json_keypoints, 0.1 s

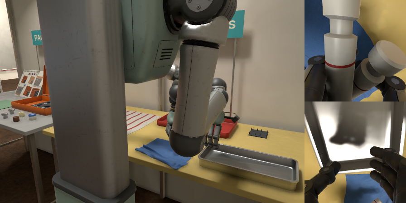R 406 -169 883, 0 0 -100, -100 3 0, 47, tips 0 -33 145, 23 32 146, 0 32 146, -23 32 147. L 425 21 841, -1 2 -100, 64 -77 -2, 0, tips 0 8 141, 23 -5 144, 0 -7 145, -23 -6 144. Base. Camera -464 -425 1281, 81 53 -24, 54 -84 -2
{"right": {"points": [406.4, -169.2, 1003.3, 440.1, -170.5, 883.3, 372.7, -168.3, 883.3], "thumb": [0.0, -33.4, 144.8], "index": [23.0, 32.3, 146.3], "middle": [0.0, 31.8, 146.5], "ring": [-23.0, 32.3, 146.5]}, "left": {"points": [425.9, 19.1, 961.3, 431.0, 13.5, 841.1, 418.2, 28.8, 841.5], "thumb": [0.0, 7.8, 141.2], "index": [23.0, -4.7, 143.7], "middle": [0.0, -6.8, 144.6], "ring": [-23.0, -6.0, 144.3]}, "base": [0.0, 0.0, 0.000]}

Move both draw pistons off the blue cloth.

{"right": {"points": [406.2, -168.9, 1003.4, 440.2, -170.2, 883.4, 372.3, -168.0, 883.4], "thumb": [0.0, -33.8, 144.9], "index": [23.0, 32.4, 146.4], "ring": [-23.0, 32.2, 146.6]}, "left": {"points": [430.0, 42.1, 967.4, 434.7, 36.3, 847.2, 422.9, 52.4, 847.6], "thumb": [0.0, -2.7, 136.2], "index": [23.0, -2.9, 143.1], "middle": [0.0, -1.4, 142.5], "ring": [-23.0, -2.8, 143.4]}, "base": [0.1, 0.0, 0.000]}
